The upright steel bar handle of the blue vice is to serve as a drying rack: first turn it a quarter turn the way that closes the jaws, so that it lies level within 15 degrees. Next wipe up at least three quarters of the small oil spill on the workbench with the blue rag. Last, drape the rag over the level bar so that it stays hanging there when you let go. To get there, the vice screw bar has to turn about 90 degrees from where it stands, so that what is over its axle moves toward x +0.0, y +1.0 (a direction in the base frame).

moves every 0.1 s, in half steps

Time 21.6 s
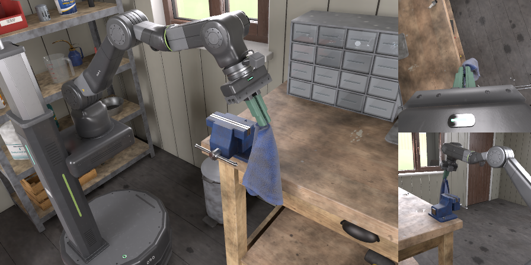C533 R527609414538589475421518442004e437563494

R496596507535508502500
R496594511535510502500
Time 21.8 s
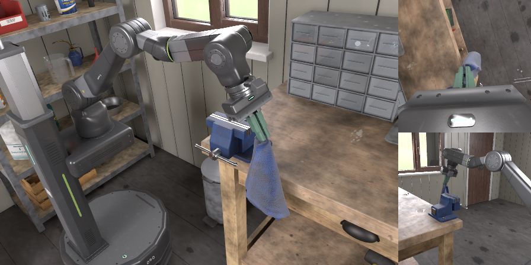C533 R527620415537592486419524447004e439568490

R494582520535508502500
R494570528537506500500
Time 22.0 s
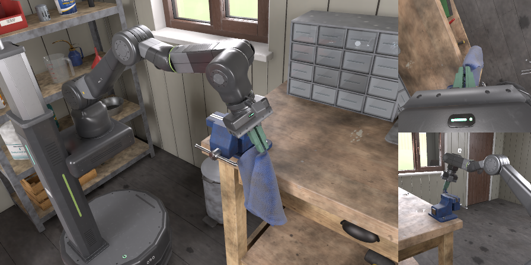C533 R526629417536593498417530453004e441572487

R494560534537506500500
R492554537535504502500
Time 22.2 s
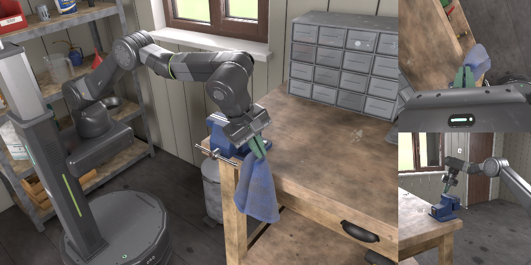C533 R526635421535593510416536459004e441576484

R491550541535504502500
R485544542535504500500
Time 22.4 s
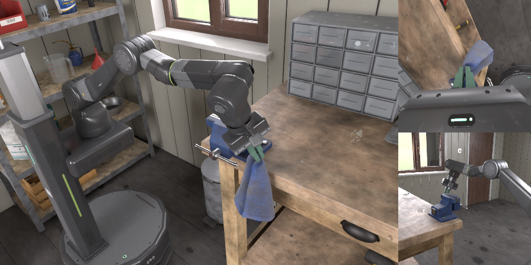C533 R525641425535591522415541466004e441578482

R466530541533504502500
R450512539528502504500
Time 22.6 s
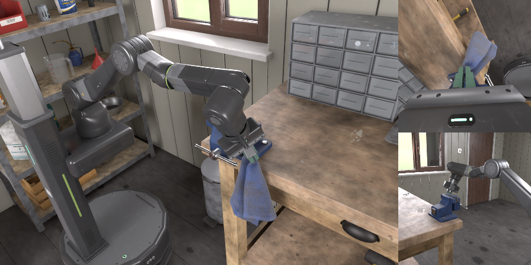C533 R521644429534588532414544472004e440578481

R445500536517502502500
R448494531509502502500
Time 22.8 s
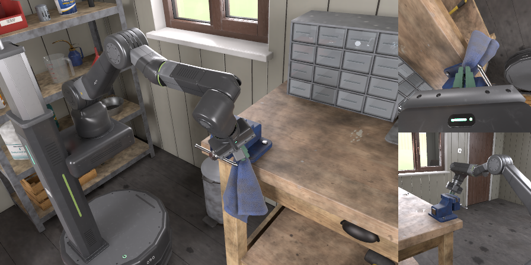C533 R515644433534587537414545475004e436573481

R456486514
R460482497500502502500
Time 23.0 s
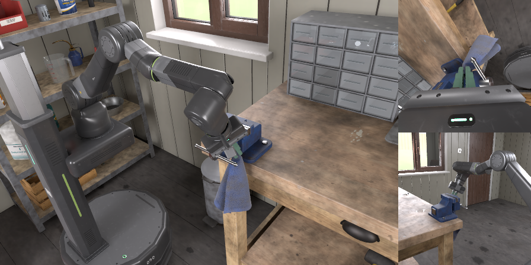C533 R511643434534586537414544475004e433568482

R456486486497502505500
R447492484493500506500
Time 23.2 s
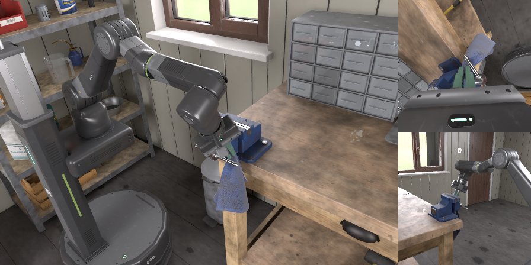C533 R505641432532588535413542475004e431565482

R441494493487498507500
R437492503483498506500
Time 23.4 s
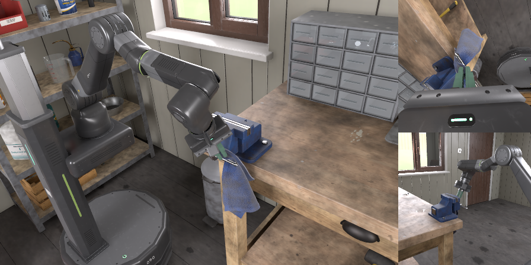C533 R499641431530590531412539472004e427561484

R435492511483498506500
R434498518483498506500
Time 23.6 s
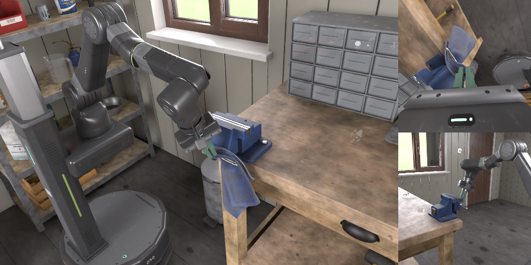C533 R491640432529592525412536469004e423555487

R435506521481498505500
R438514523480496503500
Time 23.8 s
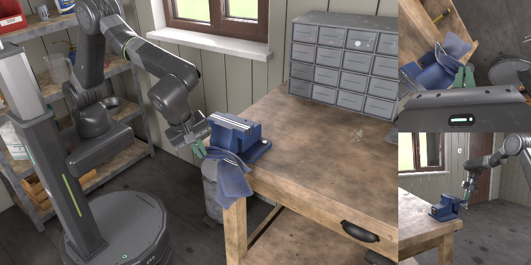C533 R484641435528594519412533466004e418549492

R450530514480496503500
R464546504482498502500
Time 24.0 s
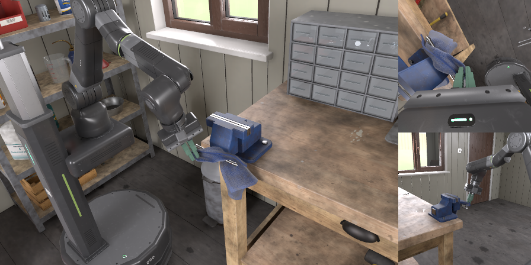C533 R479645436527596512412530463004e415545495

R483554498486498501500
R499556494488498501500
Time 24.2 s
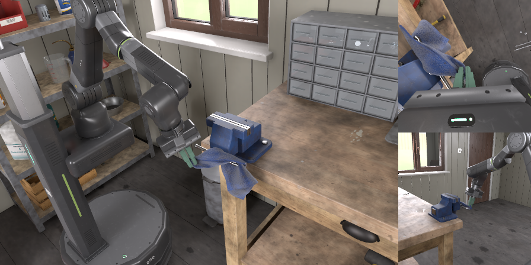C533 R478650435527596509412528461004e416545495

R510552498491498498500
R513542501
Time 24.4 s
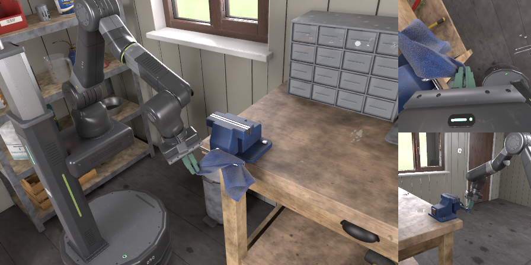C533 R479657435528596506413528459004e418547494

R507522503
R503506503
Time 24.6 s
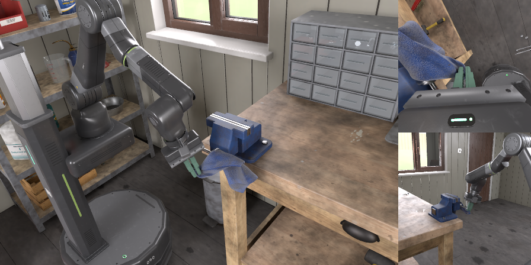C533 R480659435528596506413528459004e419548493

R499498502498498500500
hold
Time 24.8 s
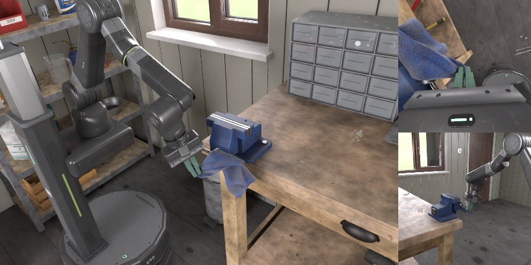C533 R480659435528596505413527459004e419548493

hold
hold
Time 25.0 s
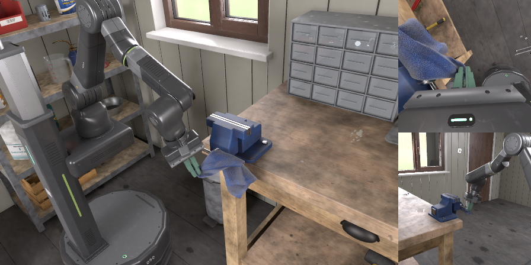C533 R480659435528596505413527459004e419548493

hold
hold
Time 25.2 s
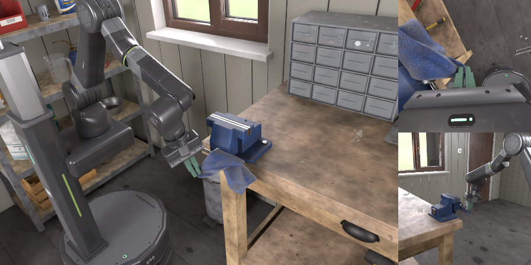C533 R480659435528596505413527459004e419548493

hold
R489504507505506497500
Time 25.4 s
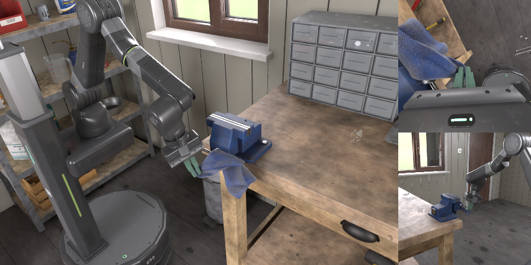C533 R480659435528596506413528459004e419548493

R480506511511512495500
R478506511511512495500
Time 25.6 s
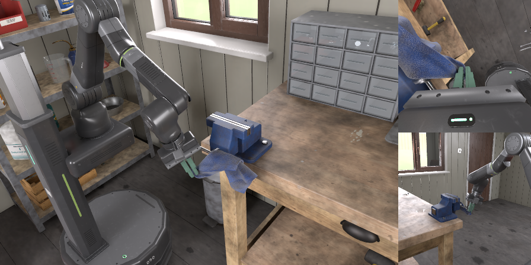C533 R477660436531595509412532465004e418548493

R482506510511510495500
R489502507507506496500
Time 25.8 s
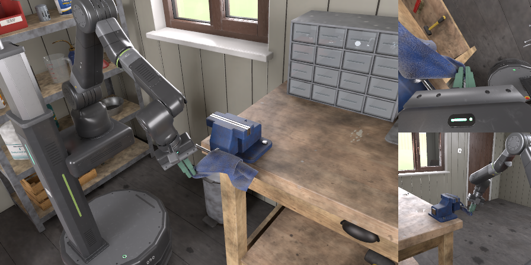C533 R476661437533594511411535470004e416548492

hold
hold
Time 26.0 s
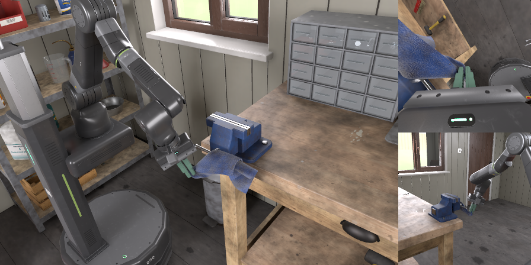C533 R476661437533594511411535470004e416547492

R499500502
hold
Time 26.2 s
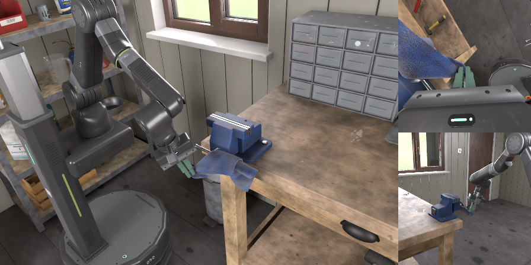C533 R476661437533594511411535470004e416547492

hold
hold
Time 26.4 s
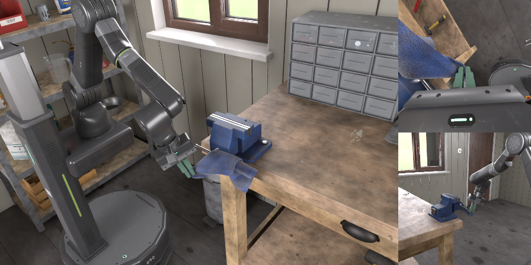C533 R476661437533594511411535470004e416547492

hold
R500498502500500500526
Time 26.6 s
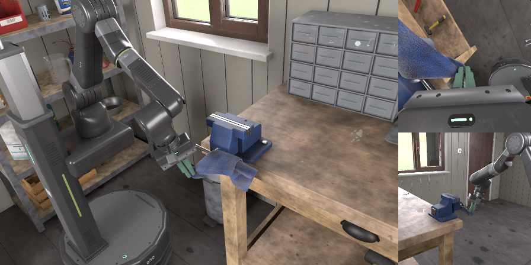C533 R476661437533594511411535470004e416547492

hold
hold
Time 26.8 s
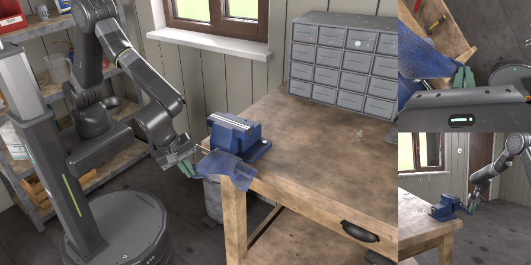C533 R476661437533594512411535470011e416547492

hold
hold
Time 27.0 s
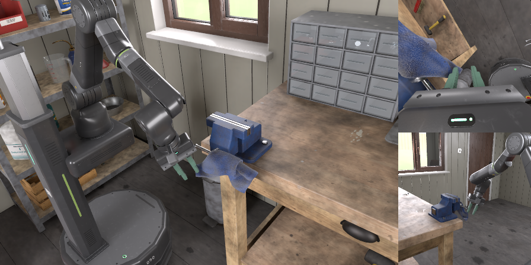C533 R476661437533594512411535470030e416547492

hold
R499498502500500500509
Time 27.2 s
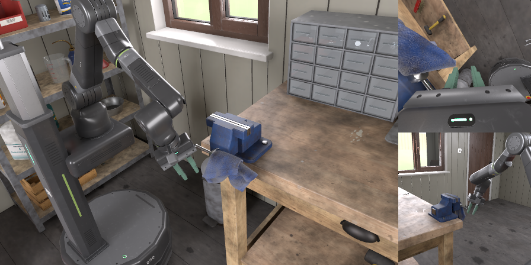C533 R476661437533594512411535470039e416547492

R489488490
R476470477498500500525
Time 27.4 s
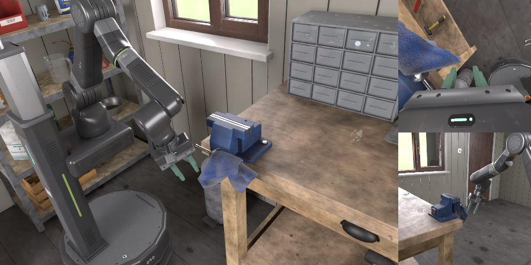C533 R474659435533594512411535470049e415547491

R471450464496502501500
R471434455495502503534
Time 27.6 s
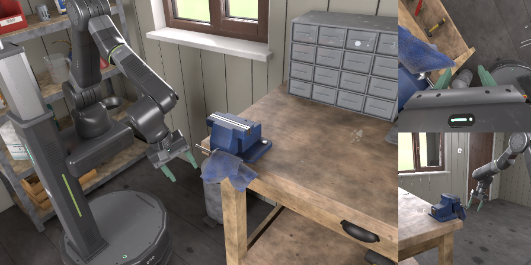C533 R471653431533594510411534470074e412546491

R477422454489502507500
R486418458487502507525
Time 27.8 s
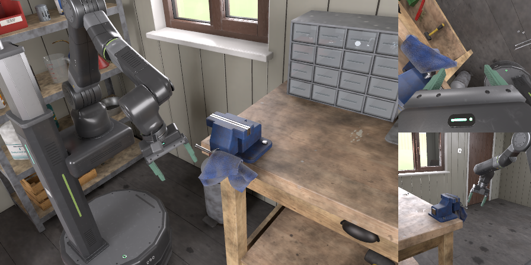C533 R468644425530595505410530469104e410544492

R492430467487502507500
R494448475491502506500
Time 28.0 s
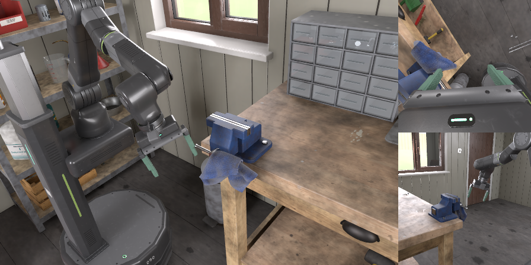C533 R468637422528596501409527469110e408542494

R497468486495500503500
hold
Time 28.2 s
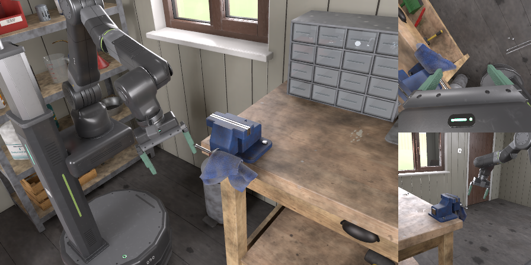C533 R467634420527596500409525468110e408542494

hold
R500500502
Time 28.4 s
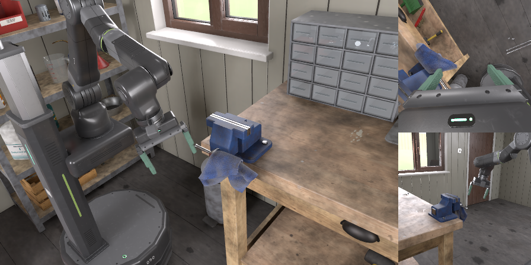C533 R467634420527596500409525468110e408542494

hold
hold
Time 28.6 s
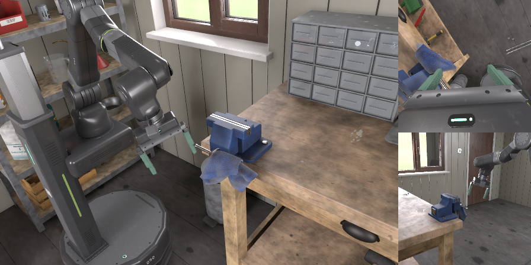C533 R467634420527596500409525468110e408542494

hold
hold
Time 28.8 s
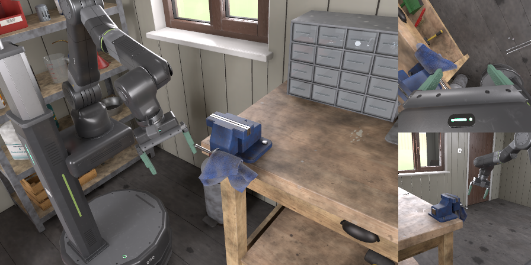C533 R467634420527596500409525468110e408542494

hold
hold
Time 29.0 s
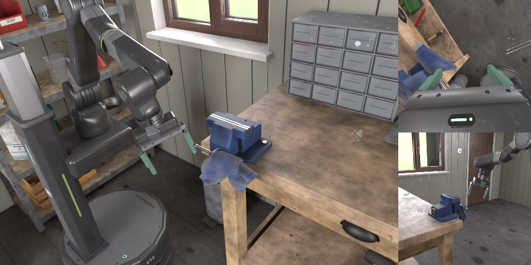C533 R467634420527596500409525468110e408542494

hold
hold
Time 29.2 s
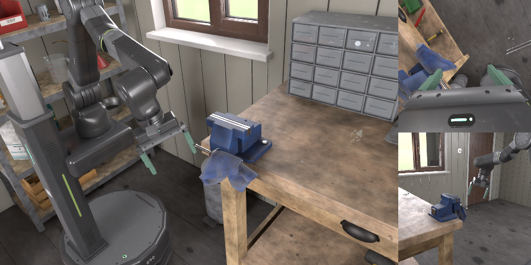C533 R467634420527596500409525468110e408542494

hold
hold
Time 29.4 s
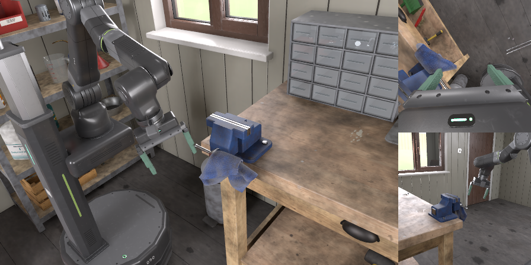C533 R467634420527596500409525468110e408542494

hold
hold
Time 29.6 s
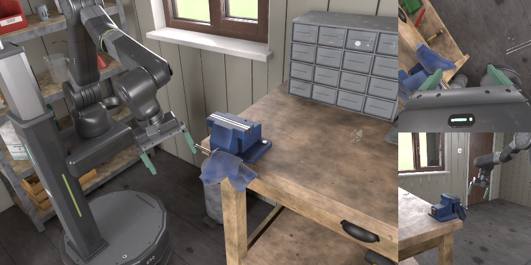C533 R467634420527596500409525468110e408542494

hold
hold
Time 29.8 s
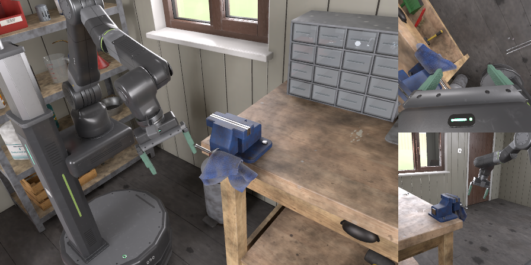C533 R467634420527596500409525468110e408542494

hold
hold
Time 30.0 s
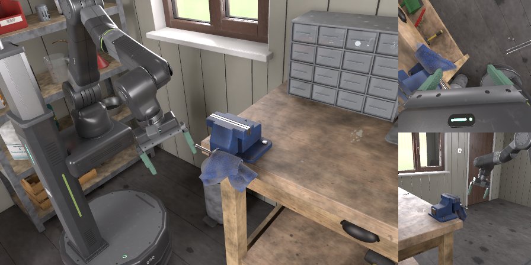C533 R467634420527596500409525468110e408542494

hold
hold
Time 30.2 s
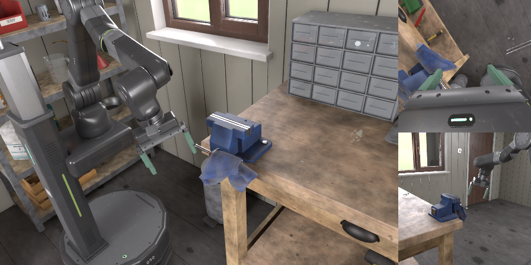C533 R467634420527596500409525468110e408542494

done
